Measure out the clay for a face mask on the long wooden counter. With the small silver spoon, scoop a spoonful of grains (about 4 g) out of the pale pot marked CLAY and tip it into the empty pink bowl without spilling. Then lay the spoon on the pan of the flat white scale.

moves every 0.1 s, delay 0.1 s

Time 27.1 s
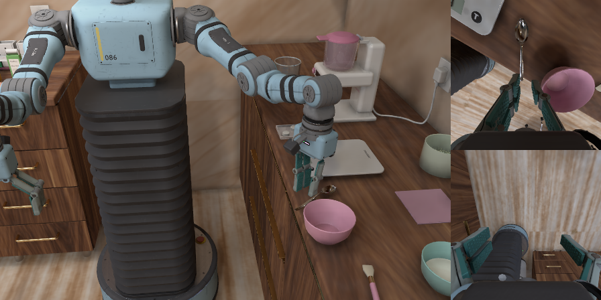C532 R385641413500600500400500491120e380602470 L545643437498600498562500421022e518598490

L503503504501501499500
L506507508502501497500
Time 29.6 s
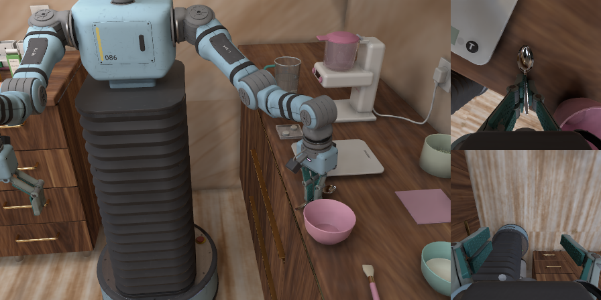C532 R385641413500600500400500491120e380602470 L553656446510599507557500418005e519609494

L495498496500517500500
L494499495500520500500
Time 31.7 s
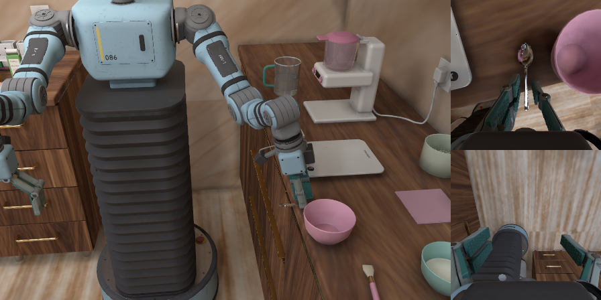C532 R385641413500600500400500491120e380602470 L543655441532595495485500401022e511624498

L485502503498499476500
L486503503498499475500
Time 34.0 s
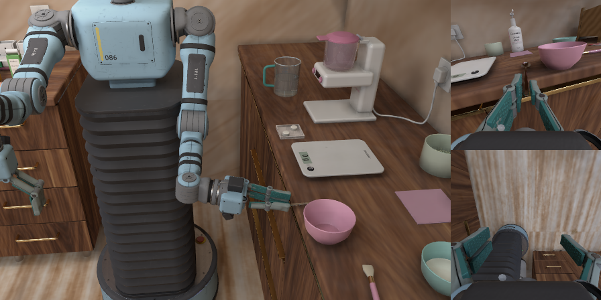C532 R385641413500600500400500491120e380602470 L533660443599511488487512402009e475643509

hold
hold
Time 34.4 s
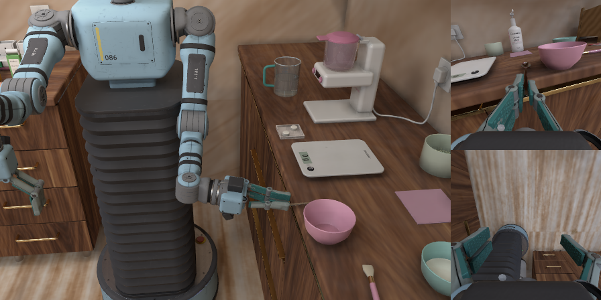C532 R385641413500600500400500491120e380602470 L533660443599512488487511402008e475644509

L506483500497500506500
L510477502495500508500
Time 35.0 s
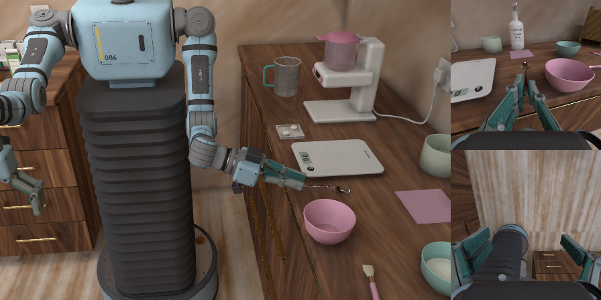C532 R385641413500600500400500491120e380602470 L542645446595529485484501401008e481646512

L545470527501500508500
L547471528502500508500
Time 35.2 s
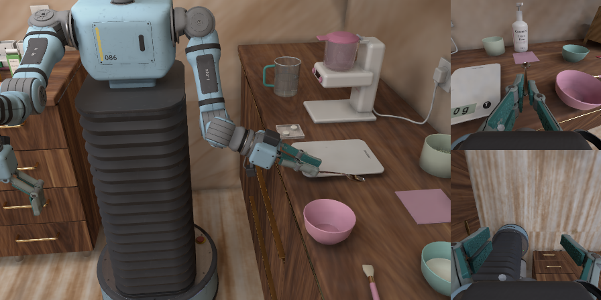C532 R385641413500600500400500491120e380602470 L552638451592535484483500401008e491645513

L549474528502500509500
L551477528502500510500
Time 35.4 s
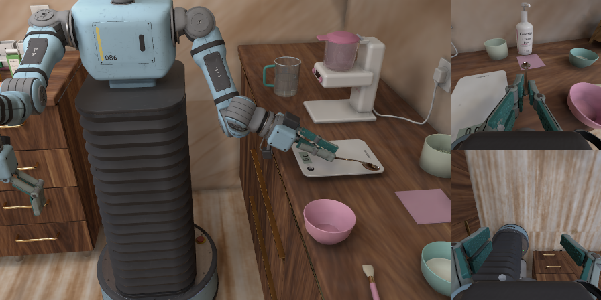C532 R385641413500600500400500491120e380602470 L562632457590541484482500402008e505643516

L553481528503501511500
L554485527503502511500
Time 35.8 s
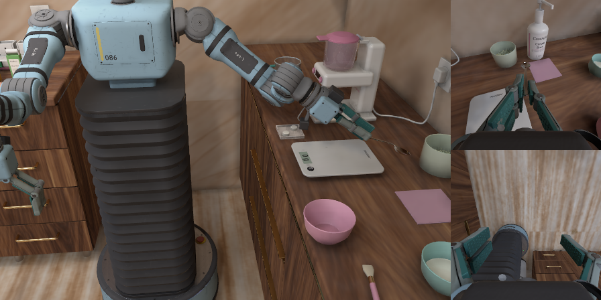C532 R385641413500600500400500491120e380602470 L586625469582555484480502402008e537624529

L552487528502502512500
L551486526502502512500
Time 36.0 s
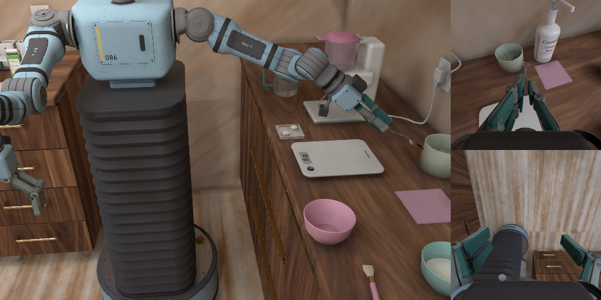C532 R385641413500600500400500491120e380602470 L598622475576563484478502402008e547610539

L547486524501501510500
L540488519501501507500
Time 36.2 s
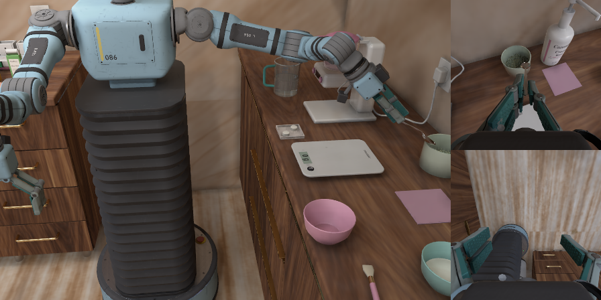C532 R385640413500600500400500491120e380602470 L611619482568572484476501403008e552594545

L530492514501501505500
L519496508501500502500
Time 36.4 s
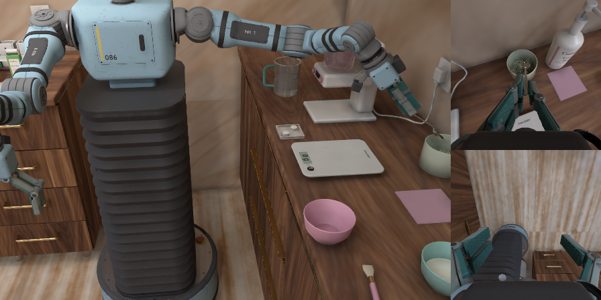C532 R385641413500600500400500491120e380602470 L618617485563576483475500403008e552594543

L509499504
L502500501500499499500
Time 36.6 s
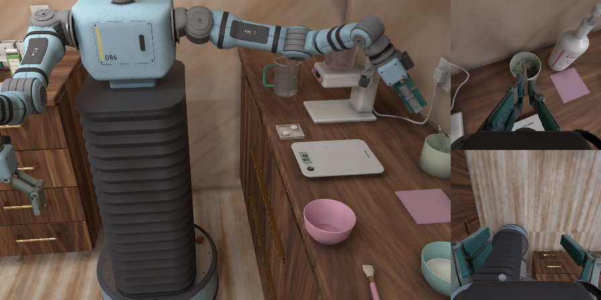C532 R385641413500600500400500491120e380602470 L620616486563576484475500403008e552594542

hold
L500501500
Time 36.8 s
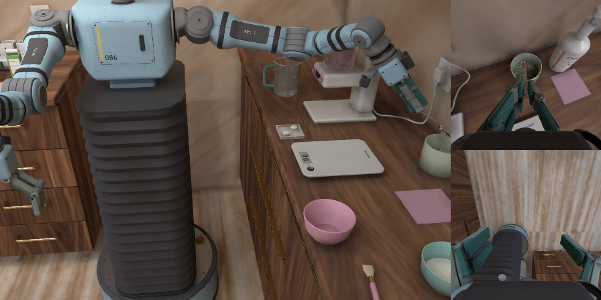C532 R385641413500600500400500491120e380602470 L621616486564575484475500403008e552594542

hold
hold
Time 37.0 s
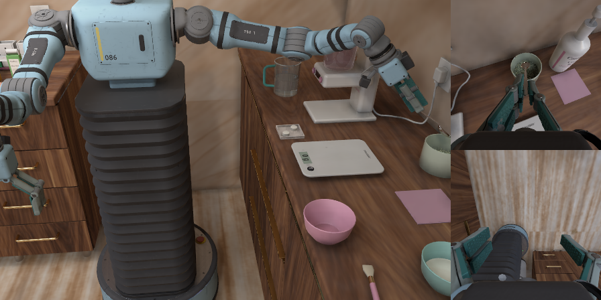C532 R385641413500600500400500491120e380602470 L621616486564576484476500403008e552594541

L502505499500500501500
L503511498501500503500
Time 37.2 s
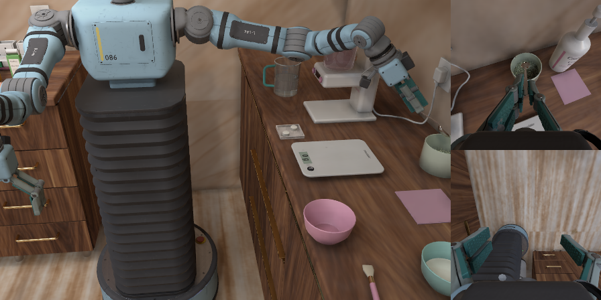C532 R385641413500600500400500491120e380602470 L621617486563576484476500403008e552594541

L506519497502499505500
L508526497502498507500
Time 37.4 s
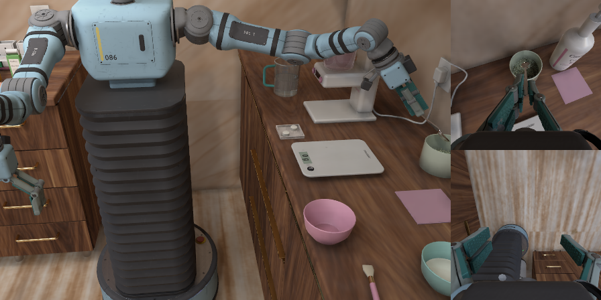C532 R385640413500600500400500491120e380602470 L622620486561578485475500403008e551596539

L508526496502498506500
L507523496502499504500
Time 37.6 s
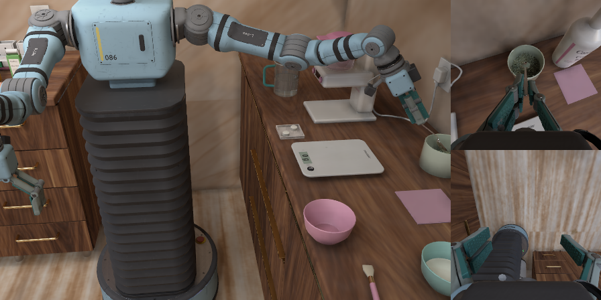C532 R385641413500600500400500491120e380602470 L624628485554583487477500403008e548598529

L507518496
L507514497500500499500
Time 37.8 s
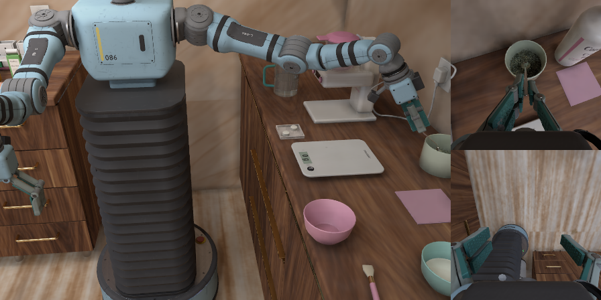C532 R385641413500600500400500491120e380602470 L625631484553584488477500403008e548597527

L507511498499500496500
L508510499498500493500
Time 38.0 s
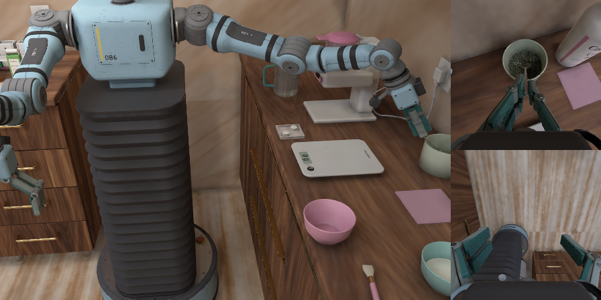C532 R385641413500600500400500491120e380602470 L627634484554583488477500403008e547597524

L508509500498499489500
L505507501497499487500
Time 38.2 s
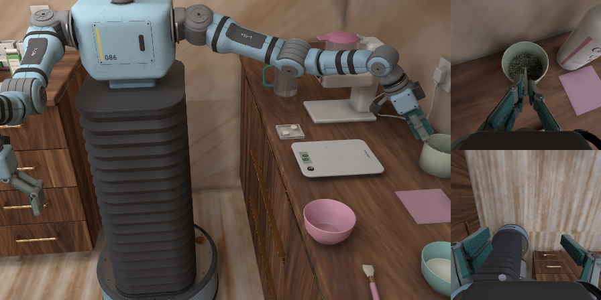C532 R385641413500600500400500491120e380602470 L629636484560579487477501403008e547599526

L500504501496500485500
L495500502496501485500
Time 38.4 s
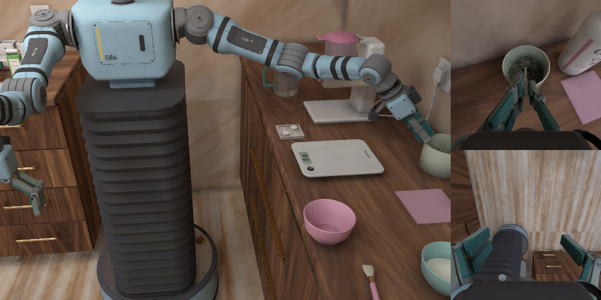C532 R385641413500600500400500491120e380602470 L630637484571569485479501402008e548605536

L491499503497501486500
L489498503497501488500
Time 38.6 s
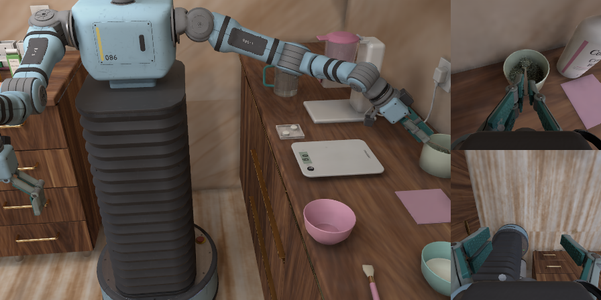C532 R385641413500600500400500491120e380602470 L628637484577562483478501402008e549605541

L488499503497501488500
L489500503497500488500
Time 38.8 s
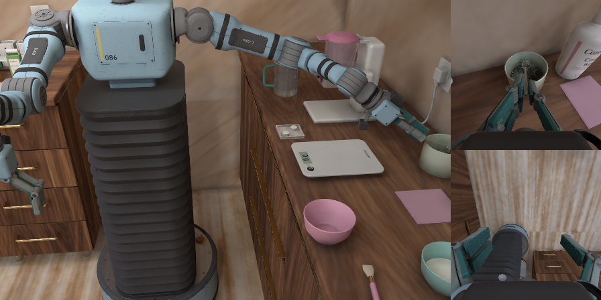C532 R385641413500600500400500491120e380602470 L625637485584551481477501403008e551602550

L491501502497500487500
L494502501497500486500
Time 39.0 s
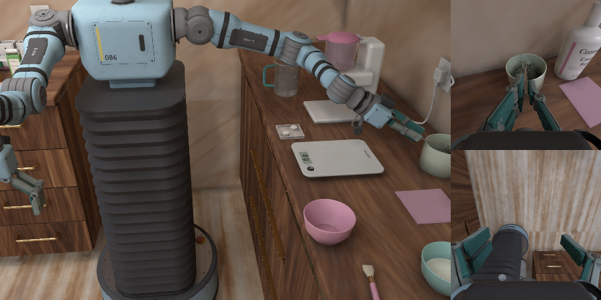C532 R385641413500600500400500491120e380602470 L623637485587545480477501403008e551601551

L495501501496500485500
L496500502496500485500
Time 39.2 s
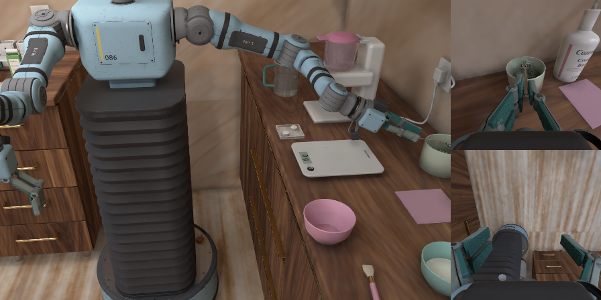C532 R385641413500600500400500491120e380602470 L621638485592532479477501403008e549606553

L496497502496500484500
L495493501497500485500
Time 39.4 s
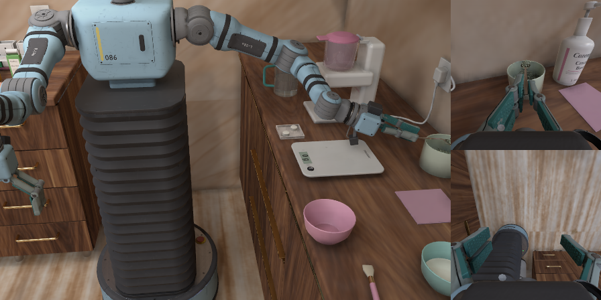C532 R385641413500600500400500491120e380602470 L621638486595524478477500403008e548608553

L494491501497500488500
L495492501498500491500
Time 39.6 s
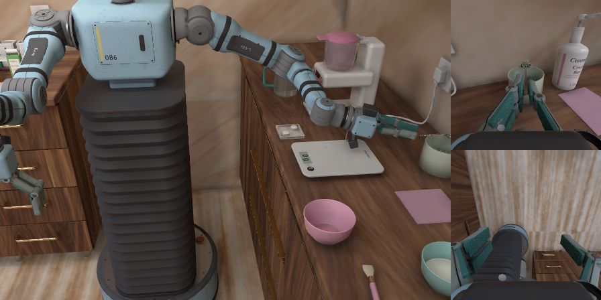C532 R385641413500600500400500491120e380602470 L620636486596514477477501403008e547612554

L498495501
hold
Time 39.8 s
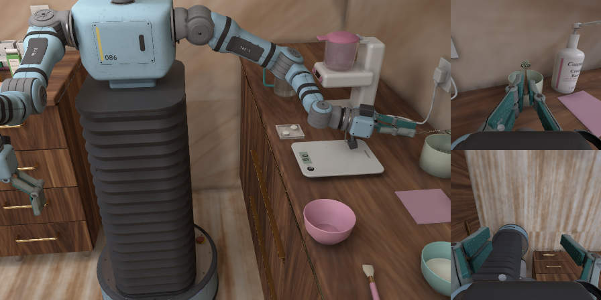C532 R385641413500600500400500491120e380602470 L619635486597508477477501403008e546614555

hold
L500499500
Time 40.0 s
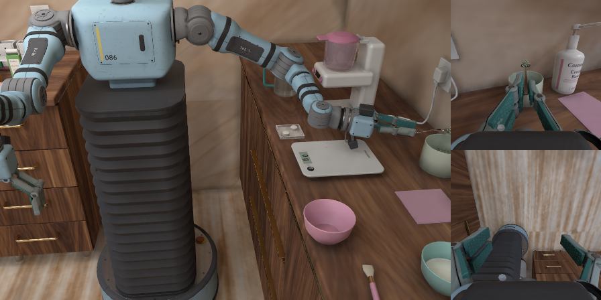C532 R385641413500600500400500491120e380602470 L619635486597508477477501403008e546614555

hold
hold
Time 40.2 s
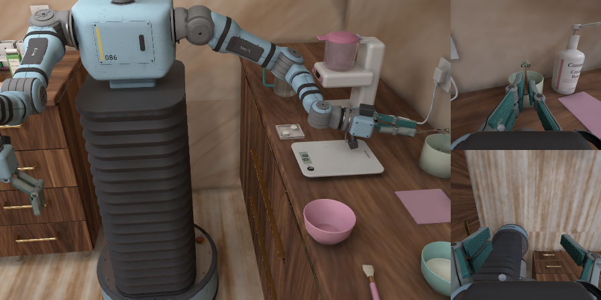C532 R385641413500600500400500491120e380602470 L619635486597508477477501403008e546614555

hold
L497499498
L493499496
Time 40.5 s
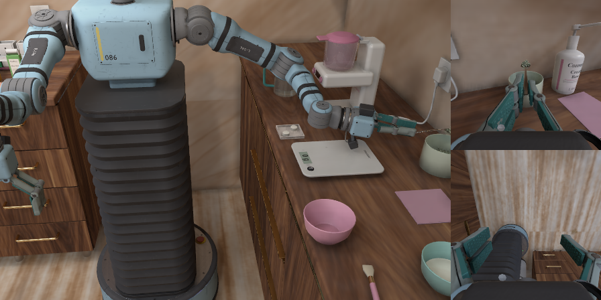C532 R385641413500600500400500491120e380602470 L619634486597508477477501403008e546615554

L487499492
L482499488500500499500
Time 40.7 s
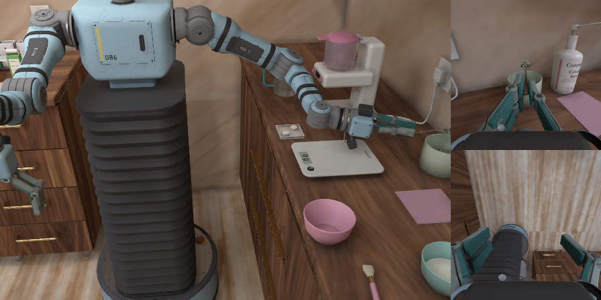C532 R385641413500600500400500491120e380602470 L617634485597508477477501403008e545615554

L476499484
L470498479500500499500
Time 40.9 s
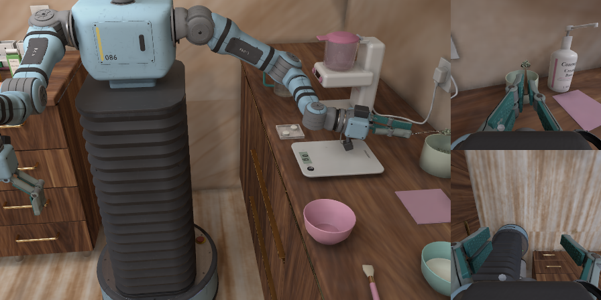C532 R385641413500600500400500491120e380602470 L614634483597508478478501403008e544618553

L466498476501500498500
L463498475
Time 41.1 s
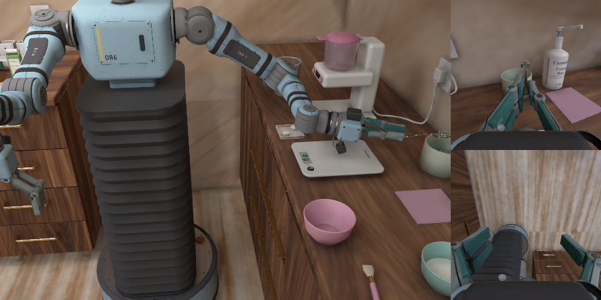C532 R385641413500600500400500491120e380602470 L605634477597508478478502402008e538628547

L461498474
L462497473500501498500
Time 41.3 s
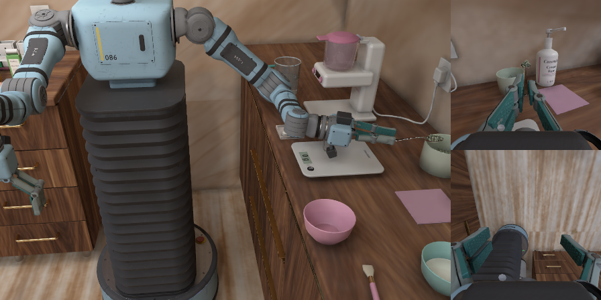C532 R385641413500600500400500491120e380602470 L599634473597507479478503402008e535631545

L461498473501501498500
L461498474
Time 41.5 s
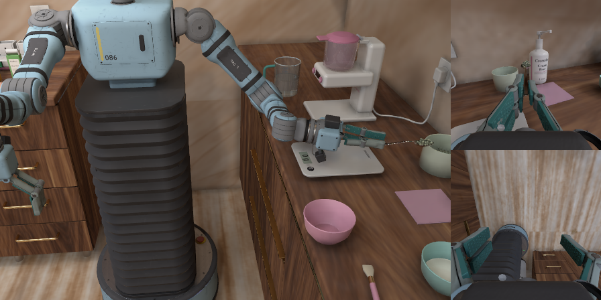C532 R385641413500600500400500491120e380602470 L588633465597506479478503402008e524640535

L462499474
L463500474501500499500
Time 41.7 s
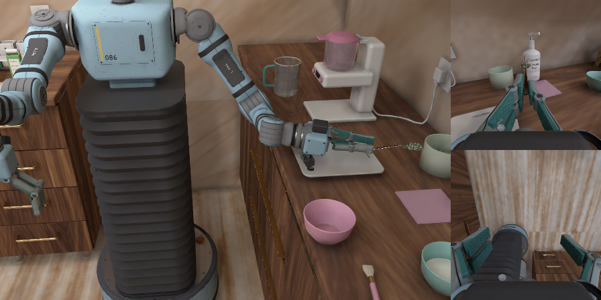C532 R385641413500600500400500491120e380602470 L582633461597506479478504402008e519642532

L463501473
L462502473500501500500
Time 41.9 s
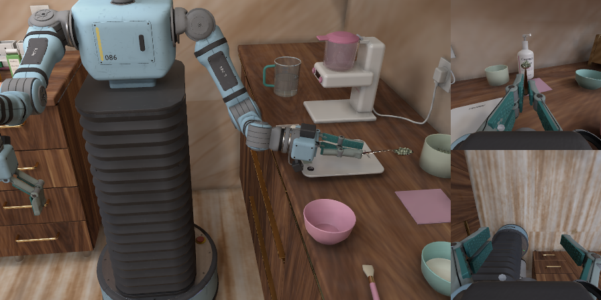C532 R385641413500600500400500491120e380602470 L571633454598506479479505402008e506645522

L462502474
L462503474500501501500
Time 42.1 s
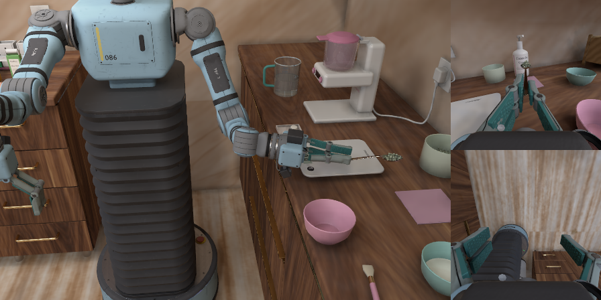C532 R385641413500600500400500491120e380602470 L565633450598506479479505402008e502646519

L462504473
L462504473501501501500
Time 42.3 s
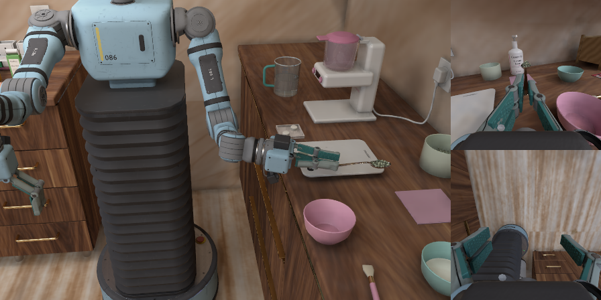C532 R385641413500600500400500491120e380602470 L557634444598507479479505402008e494645514

L462504474501501502500
L462504474
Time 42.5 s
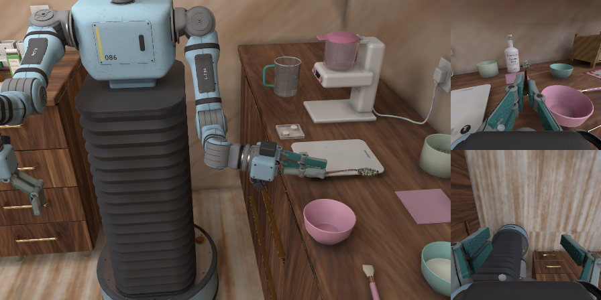C532 R385641413500600500400500491120e380602470 L548634438598507479479505402008e486643508

L465504476
L470503479500502502500
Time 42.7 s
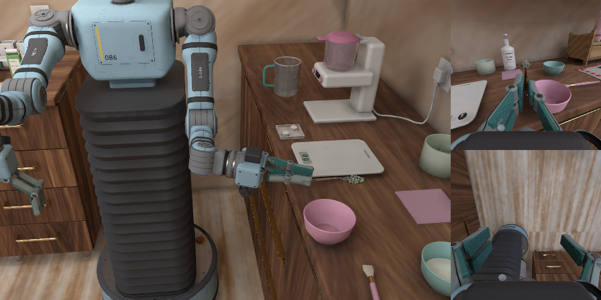C532 R385641413500600500400500491120e380602470 L540635432598508480479505402008e479640503

L476503482
L481502486
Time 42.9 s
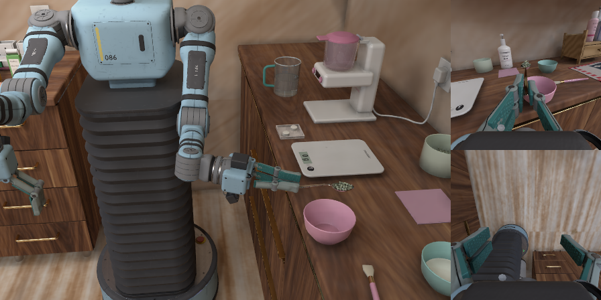C532 R385641413500600500400500491120e380602470 L531636427597509479478505403008e474635498

L486502490
L491502494
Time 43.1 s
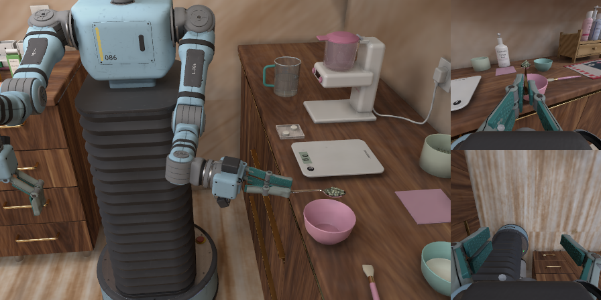C532 R385641413500600500400500491120e380602470 L528636424597509479478505403008e473633497

hold
hold
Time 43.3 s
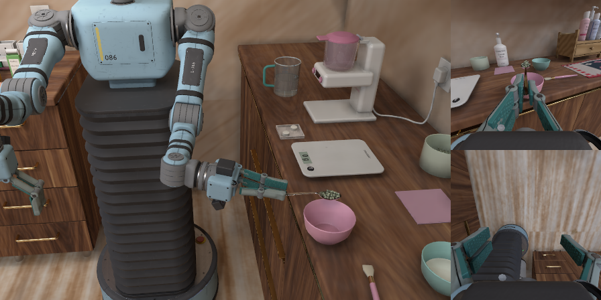C532 R385641413500600500400500491120e380602470 L526637423597510478478505403008e472632496

hold
L500500500
